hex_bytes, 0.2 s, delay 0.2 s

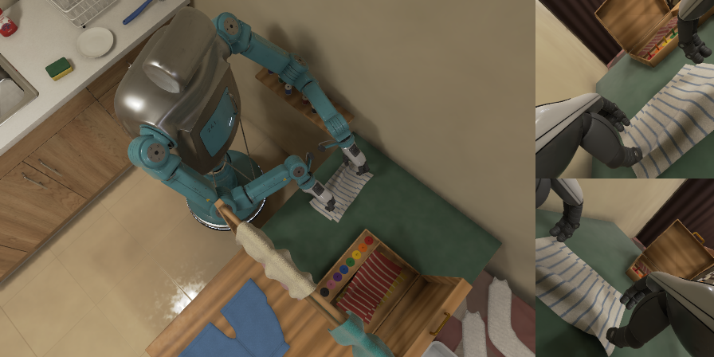R 131 1372 419, 6 100 -5, 77 -7 -64, 46, tips 15 16 124, 21 78 125, 4 77 125. L 258 1373 552, 6 100 -4, -76 7 65, 42, tips 15 -19 124, 21 -75 125, 4 -75 126. Base. Camera 2226, -5 94 35, 100 6 0

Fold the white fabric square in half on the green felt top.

80080080080080080085E8008008008008008008008008008008008008008008008FF800800800800800800800800800800800800
